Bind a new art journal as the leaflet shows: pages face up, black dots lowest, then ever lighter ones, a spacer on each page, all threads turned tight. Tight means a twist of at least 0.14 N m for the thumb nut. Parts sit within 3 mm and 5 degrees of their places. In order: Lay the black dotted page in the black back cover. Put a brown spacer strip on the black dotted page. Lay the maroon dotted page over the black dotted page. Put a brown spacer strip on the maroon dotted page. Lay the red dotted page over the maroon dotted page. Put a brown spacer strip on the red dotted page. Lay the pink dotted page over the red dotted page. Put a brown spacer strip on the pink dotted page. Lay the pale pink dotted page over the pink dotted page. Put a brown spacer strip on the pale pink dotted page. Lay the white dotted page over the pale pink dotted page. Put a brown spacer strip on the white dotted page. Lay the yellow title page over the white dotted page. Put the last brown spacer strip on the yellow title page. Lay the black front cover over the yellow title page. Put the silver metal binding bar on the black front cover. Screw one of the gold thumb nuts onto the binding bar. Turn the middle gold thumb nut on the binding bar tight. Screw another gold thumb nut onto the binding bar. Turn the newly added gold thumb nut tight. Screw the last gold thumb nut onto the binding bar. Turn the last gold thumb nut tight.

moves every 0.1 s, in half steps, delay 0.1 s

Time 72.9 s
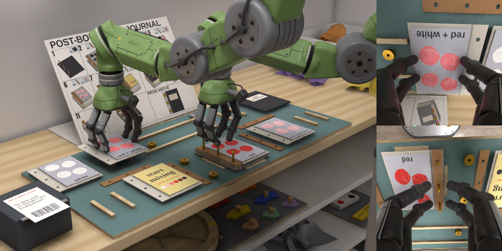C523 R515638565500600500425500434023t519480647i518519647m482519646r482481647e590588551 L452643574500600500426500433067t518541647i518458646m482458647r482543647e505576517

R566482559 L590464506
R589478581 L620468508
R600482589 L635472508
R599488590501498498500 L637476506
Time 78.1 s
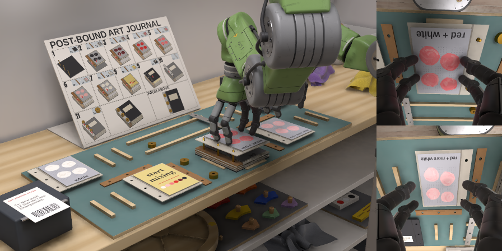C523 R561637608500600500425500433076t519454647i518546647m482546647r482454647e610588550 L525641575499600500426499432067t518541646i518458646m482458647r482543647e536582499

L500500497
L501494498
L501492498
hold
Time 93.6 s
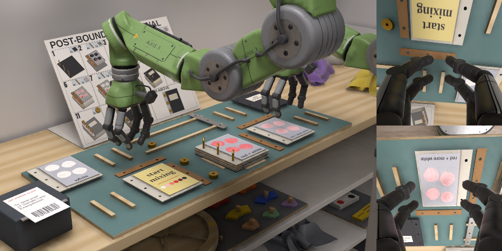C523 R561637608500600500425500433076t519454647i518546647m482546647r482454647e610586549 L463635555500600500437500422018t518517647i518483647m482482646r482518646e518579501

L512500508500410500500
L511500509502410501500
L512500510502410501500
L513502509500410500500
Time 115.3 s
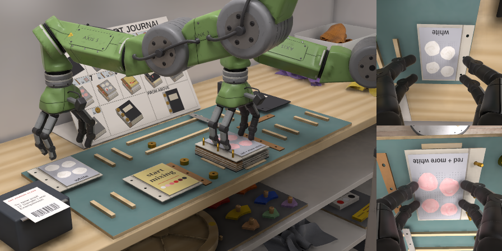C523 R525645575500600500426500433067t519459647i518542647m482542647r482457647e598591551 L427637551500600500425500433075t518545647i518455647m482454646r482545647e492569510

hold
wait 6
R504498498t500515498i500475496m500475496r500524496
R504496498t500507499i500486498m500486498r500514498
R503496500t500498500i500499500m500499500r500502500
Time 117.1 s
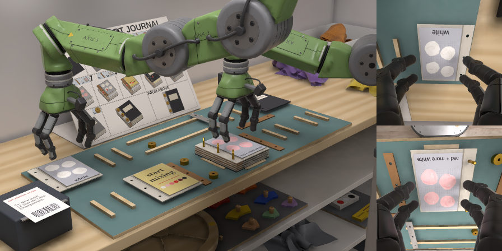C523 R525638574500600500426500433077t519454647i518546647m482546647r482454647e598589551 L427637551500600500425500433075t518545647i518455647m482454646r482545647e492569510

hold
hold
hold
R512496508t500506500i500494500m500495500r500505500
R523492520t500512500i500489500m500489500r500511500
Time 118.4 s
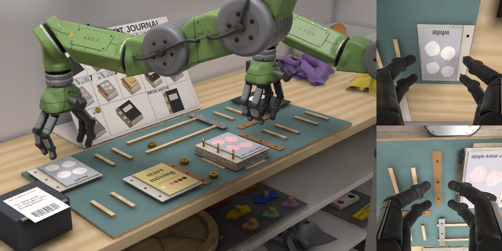C523 R544636592499600500426499433028t519479646i518522646m482523646r482478646e608587550 L427637551500600500425500433075t518545647i518455647m482454646r482545647e492569510

Rt500503500i500497500m500496500r500504500
Rt500505498i500493498m500493498r500507498
R503502500t500499500i500501500m500501500r500499500
R503518500t500502499i500496499m500496499r500504499
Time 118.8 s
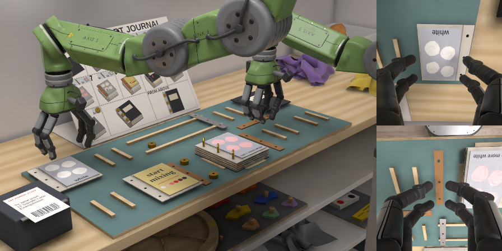C523 R544637592500600500426500433017t519484645i518516645m482516645r482485645e608588550 L427637551500600500425500433075t518545647i518455647m482454646r482545647e492569510

R503536500t500498502i500502502m500502502r500498502
R501550498t500501500i500498500m500498500r500502500
R501554498t500504499i500493498m500493498r500507498
R500548500t500499500i500501500m500501500r500498500
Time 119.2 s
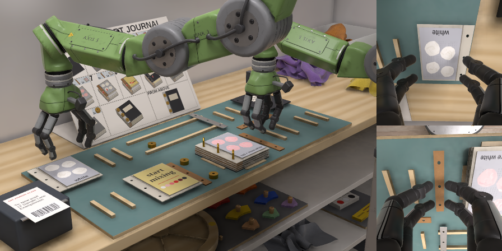C523 R544645592500600500426500433017t519484646i518516646m482516646r482485646e608589550 L427637551500600500425500433075t518545647i518455647m482454646r482545647e492569510

R503538500i500503501m500503501
R503524500
R504514498
R503506500
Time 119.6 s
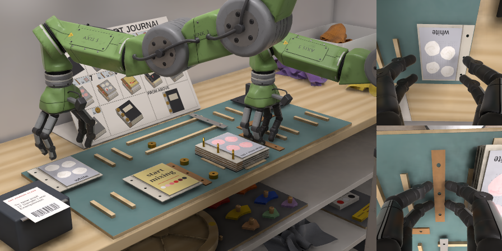C523 R544652592500600500426500433019t519483646i518517646m482517646r482483646e608591549 L427637551500600500425500433075t518545647i518455647m482454646r482545647e492569510

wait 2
Rr500500501
Rt500500501i500501501m500501501
Rt500502501i500499501m500498501r500502501
Rt500504500i500496500m500496500r500504500
Rt500505500i500495500m500495500r500505500
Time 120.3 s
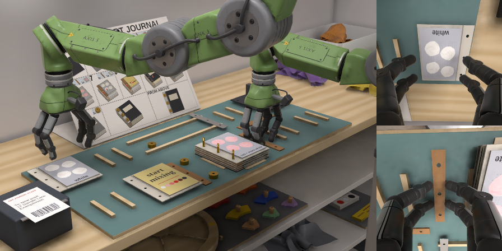C523 R544652592500600500426500433019t519483647i518517647m482517647r482483647e608591549 L427637551500600500425500433075t518545647i518455647m482454646r482545647e492569510

Rt500506500i500494500m500494500r500506500
Rt500505500i500495500r500505500
Rt500502499i500498499m500497499r500502499
Rt500507497i500491496m500490496r500509496
Rt500509496i500487494m500486494r500513494
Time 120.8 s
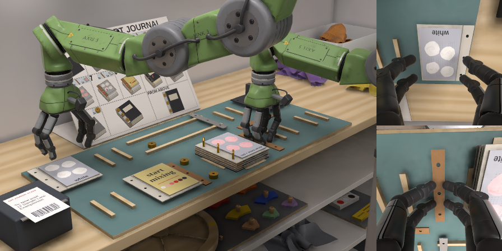C523 R544652592499600500426500433009t519488647i518513647m482515648r482487647e608591549 L427637551500600500425500433075t518545647i518455647m482454646r482545647e492569510

Rt500507497i500489496m500489496r500511496
R504498498t500506498i500489496m500489496r500511496
R504488498i500487496m500488496r500513496
R503472500t500508497i500486495m500487495r500514495
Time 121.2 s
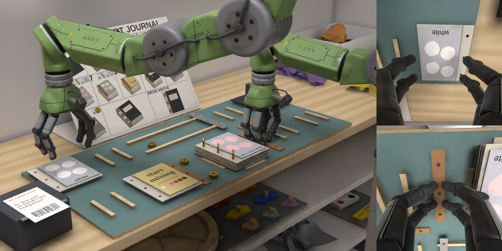C523 R544652592500600500426500433005t519491646i518512646m482512646r482489646e609591549 L427637551500600500425500433075t518545647i518455647m482454646r482545647e492569510

R503458500r500515494
R501440498
R500430497
R490446487t500507497i500488495m500488495r500513494
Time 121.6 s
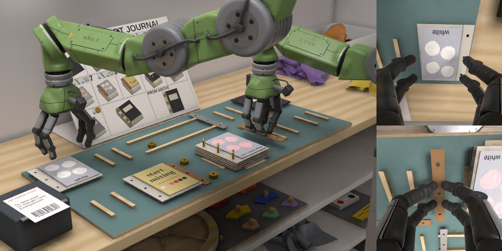C523 R544644592500600500426500433005t519491646i518511647m482511647r482489647e608590549 L427637551500600500425500433075t518545647i518455647m482454646r482545647e492569510

R476468469m500489495
R449484440i500489495r500512495
R425488415t500506497
R416500402
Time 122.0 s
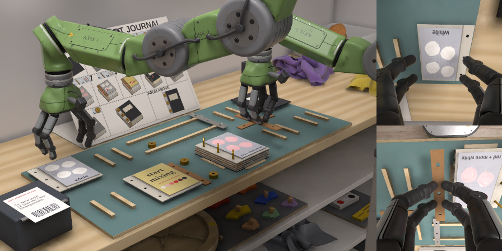C523 R539636586500600500426500433005t519491646i518511647m482511647r482489647e606588550 L427637551500600500425500433075t518545647i518455647m482454646r482545647e492569510

R419510404
R437514425
R459512452
R483506477t500507497i500488495m500488495r500513494
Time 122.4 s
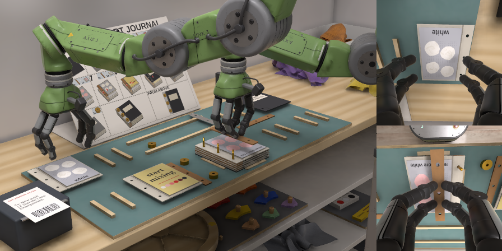C523 R523637568501600501426501433005t519491646i518511647m482511647r482489647e596588550 L426637551500600500425500433075t518545647i518455647m482454646r482545647e492569510

hold
hold
R504500501
hold
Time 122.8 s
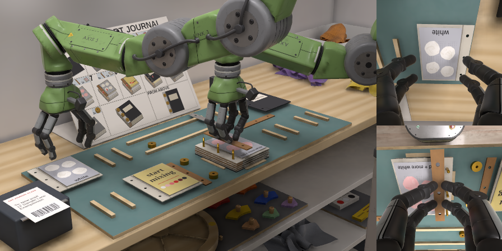C523 R520638565500600500426500433005t519491646i518511647m482511647r482488647e595589550 L427637551500600500425500433075t518545647i518455647m482454646r482545647e492569510

hold
R490500499
R479500497500502500500
R476500498
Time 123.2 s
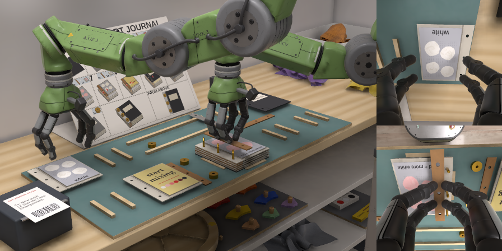C523 R519638565500600500426500433005t519491646i518511647m482511647r482488647e594589550 L427637551500600500425500433075t518545647i518455647m482454646r482545647e492569510

R480500499
R487502500
R496502499
hold
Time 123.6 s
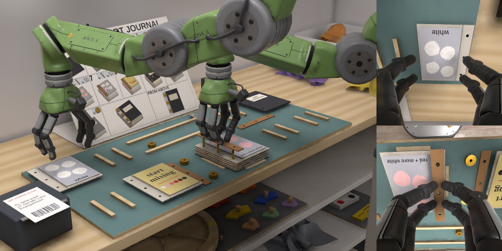C523 R515639565500600500425500434005t519491646i518511647m482511647r482488647e590588551 L426637551500600500425500433075t518545647i518455647m482454646r482545647e492569510

R503502500
R503506500
R503508500
R503510500
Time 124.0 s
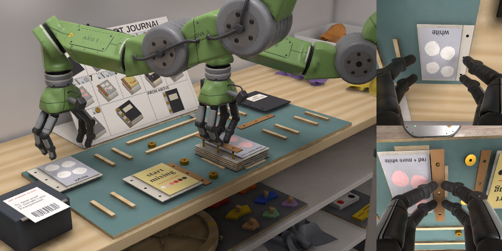C523 R514639565500600500425500434005t519491646i518511647m482511647r482488647e590588551 L427637551500600500425500433075t518545647i518455647m482454646r482545647e492569510

R503512500
R503512500
R503508500
hold
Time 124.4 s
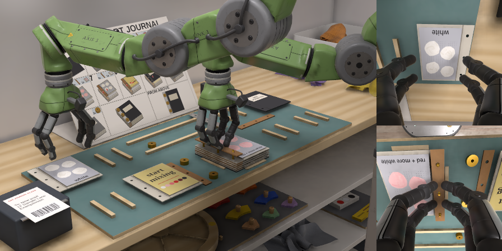C523 R514642565500600500425500434005t519491646i518511647m482511647r482488647e590589551 L426637551500600500425500433075t518545647i518455647m482454646r482545647e492569510

R503500500
hold
hold
R503506500 L503514500
R503514500 L501530498
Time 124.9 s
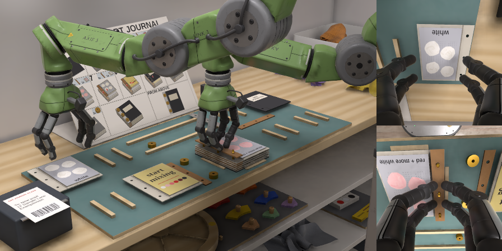C523 R514642565500600500425500434005t519491646i518511647m482511647r482488647e590589551 L426637551500600500425500433075t518545647i518455647m482454646r482545647e492569510

R503514500 L501542498
R502508501 L500542500
R502504501 L503540500
L503530500
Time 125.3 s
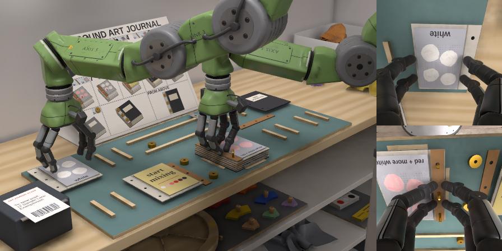C523 R514645565500600500425500434005t519491646i518511647m482511647r482488647e590590551 L426646551500600500425500433075t518545647i518455647m482454646r482545647e491570510

L504520498
L503510500
Lr500501500
hold
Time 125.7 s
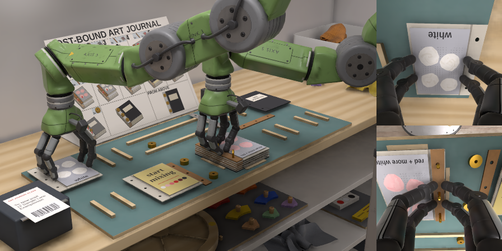C523 R515645565500600500425500434005t519491646i518511647m482511647r482488647e590590551 L426649551500600500425500433075t518545647i518454647m482454646r482545647e491571511

hold
Lt500501499
Lt500498500i500502500m500503501r500498500
Rt500504498i500492496m500492496r500509496 Lt500492500i500508500m500509500r500492500
Rt500499499i500498498m500498498r500502498 Lt500488500i500512500m500512500r500488500
Rt500495501i500503500m500503500r500498500 Lt500489500i500512500m500512500
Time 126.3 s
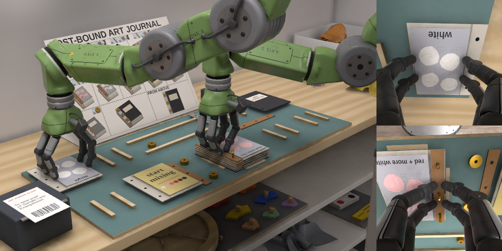C523 R515645565500600500425500434005t519491646i518511647m482511647r482488647e590590551 L426649551500600500425500433069t518542647i518457647m482457647r482543647e491571511

Rt500495501i500504500r500497500 L504504498t500496499i500508499m500509499r500491499
Ri500504501m500504501r500497500 Lt500489498i500518497m500519497r500481497
R501498498m500502500 Lt500483497i500527495m500527495r500473495
R501492498t500497500i500501500m500501500 Lt500483497
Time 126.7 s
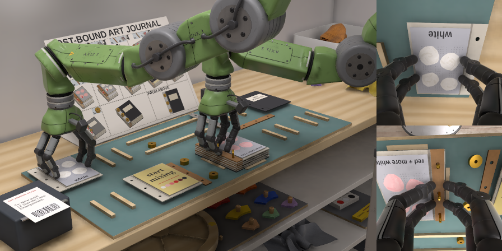C523 R515645565500600500425500434012t519487646i518514647m482514647r482486646e590590551 L426649551500600501425500433067t518540647i518457647m482458647r482543647e491571511

R503482500 L504502498
R502470501t500499500 L504496498
R503462503500502500500 L504486498
R510466513500510500500t500501500 L503472500
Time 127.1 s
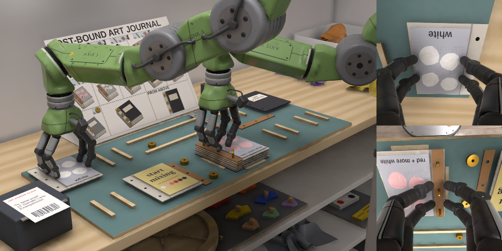C523 R514641565500600500425500434015t519485647i518515646m482515646r482485646e590589551 L426649551500600500425500433067t518540647i518457647m482458647r482543647e491571511

R518474531500524500500 L506460500
R533476563500546500500 L523460504
R548478591500564500500 L543462511
R555480605500574500500 L580470521
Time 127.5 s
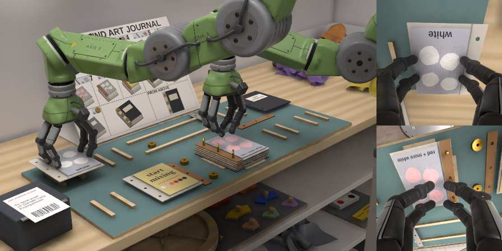C523 R519635574500600500412500453014t519486646i518515646m482515646r482485646e591588552 L429642551500600501425500433067t518540647i518457647m482458647r482543647e493571510

R555484608501576498500 L613472531
R555490608501578498500 L632476534
R555496608501578498500 L635478534
R555502608501578498500 L633482535e568514485
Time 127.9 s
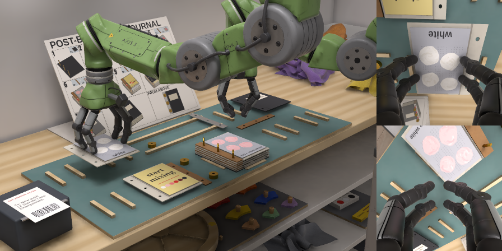C523 R530633596500600500400500506014t519486646i518515646m482515646r482485646e594588557 L451636557499600501426499433067t518540647i518457647m482458647r482543647e508575507

R554508606501576498500 L633484535e563510485
R554514606501576498500e496500539 L633490535e557508486
R552516602503574500500e497496540 L633494535
R539512578503556500500e498496533 L632500534
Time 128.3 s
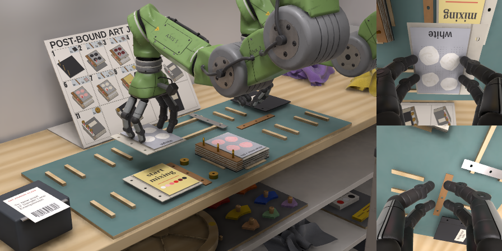C523 R541635618500600499418501557014t519486646i518515646m482515646r482485646e594589564 L478633564498600500426499433067t518540647i518457647m482458647r482543647e522578502

R526510549503536500500 L632504534
R513504522503516500500 L632508534
L633510532
L633512532
